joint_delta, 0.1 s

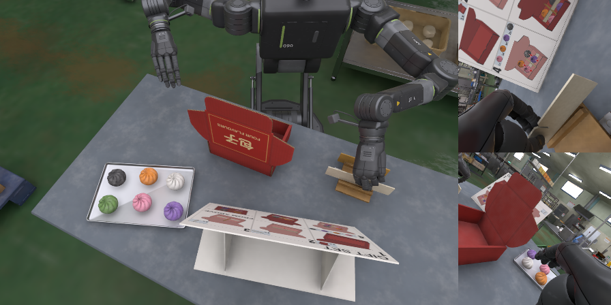R joints 106 127 -67 132 114 -51 -8, 324 -418 167, 40 11 -91, 88 23 42, 96, tips 15 -12 123, 21 106 124, 4 106 125, -13 107 122, -28 104 102. L joints 95 31 -74 92 47 -84 25, 640 152 61, 17 39 -91, -91 40 0, 0, tips 15 -38 124, 24 -51 125, 5 -50 125, -10 -40 59, -21 -39 54. Torso joints 172. Base. Camera 1025 -185 857, -52 -6 -85, -4 100 -5

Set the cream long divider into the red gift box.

R500500499499500500499500t500500500i500500500m500500500r500500500l500500500 L525468510518512446526500t502485494i498508497m500508496r500500499l500499499 B500500500
